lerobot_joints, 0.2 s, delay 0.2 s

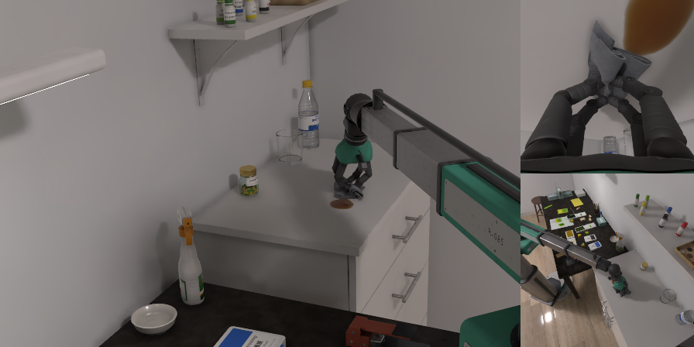R joints 98 206 206 0 -69 -90, -78 -970 882, -5 -35 -93, 99 -13 0, 1, tips 18 -7 144, 18 10 144, -18 7 148, -18 -6 148. Torso joints 782. Camera 689 658 1579, -28 -89 -34, -95 32 -6
{"j1.pos": 97.5, "j2.pos": 205.7, "j3.pos": 205.7, "j4.pos": 0.0, "j5.pos": -69.2, "j6.pos": -90.0, "grip.pos": 1, "thumb_x.pos": 18.3, "thumb_y.pos": -7.1, "thumb_z.pos": 144.2, "index_x.pos": 18.4, "index_y.pos": 9.7, "index_z.pos": 144.3, "middle_x.pos": -18.4, "middle_y.pos": 7.2, "middle_z.pos": 147.9, "ring_x.pos": -18.4, "ring_y.pos": -6.4, "ring_z.pos": 147.6, "t1.pos": 782.2}

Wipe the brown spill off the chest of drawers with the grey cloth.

{"j1.pos": 95.4, "j2.pos": 185.6, "j3.pos": 185.6, "j4.pos": 0.1, "j5.pos": -69.2, "j6.pos": -90.0, "grip.pos": 0, "thumb_x.pos": 18.3, "thumb_y.pos": 18.7, "thumb_z.pos": 127.7, "index_x.pos": 18.4, "index_y.pos": -27.7, "index_z.pos": 118.7, "middle_x.pos": -18.4, "middle_y.pos": -38.6, "middle_z.pos": 111.1, "ring_x.pos": -18.4, "ring_y.pos": 38.6, "ring_z.pos": 111.0, "t1.pos": 782.1}
